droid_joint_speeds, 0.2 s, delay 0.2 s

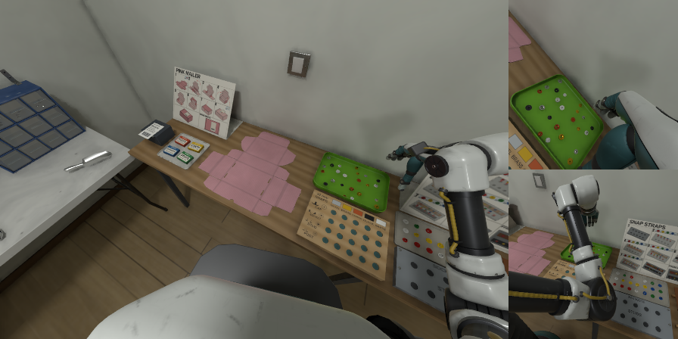R joints 17 44 123 41 -95 22, 465 -356 1068, 0 0 -100, 100 0 0, 96, tips 15 -12 123, 21 106 124, 4 106 125, -13 107 122, -28 104 102. Torso joints 404. Base. Camera 70 15 1498, 58 12 -80, 20 -98 0

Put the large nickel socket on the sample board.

[0.02, -0.04, 0.00, -0.03, -0.04, -0.02, 0.00, 0.000, 0.000, 0.000, 0.000, 0.000, 0.000, 0.000, 0.000, 0.000, 0.000, 0.000, 0.000, 0.000, 0.000, 0.000, 0.000, 0.001, 0.003, 0.00]
